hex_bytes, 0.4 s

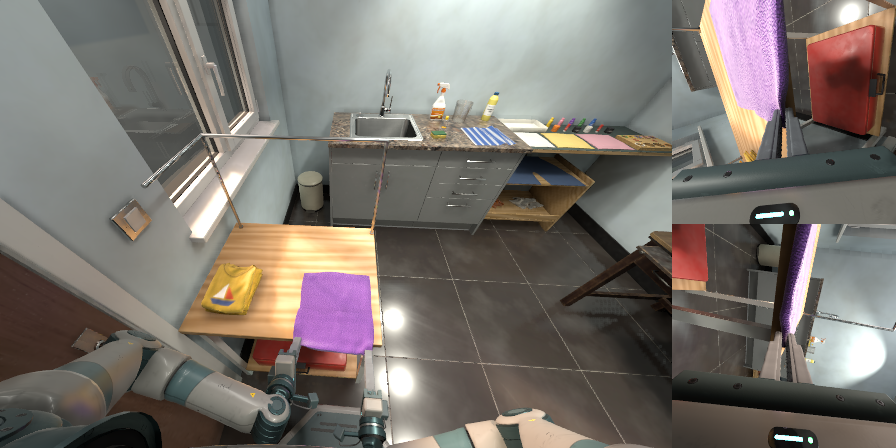R 105 821 210, 7 22 97, 2 -97 22, 9. L -129 815 247, 5 62 79, -4 79 -62, 8. Base. Head 4 45. Camera 1629, 0 71 71, 100 0 0

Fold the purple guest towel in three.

7FB8CC7E98F2801805F237FC7627A675180F81FF46800800800800800
